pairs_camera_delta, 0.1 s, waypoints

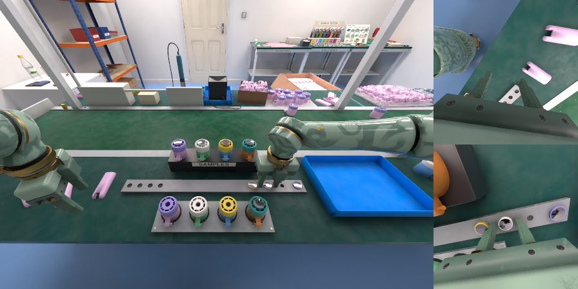R 177 133 497, 0 75 66, 100 0 0, 42. L -358 136 375, 0 74 67, -42 -61 67, 60. Base. Head 0 42. Camera 456, 0 -74 -67

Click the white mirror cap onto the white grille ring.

R: position x=+0 y=+0 z=+0 rotation rx=-0.2 ry=-0.4 rz=+0.1 grip=-36 | L: position x=+0 y=+0 z=+0 | base forward=+0 left=+0 turn_left=+0.0 | head pan=+0.9 tilt=-0.1
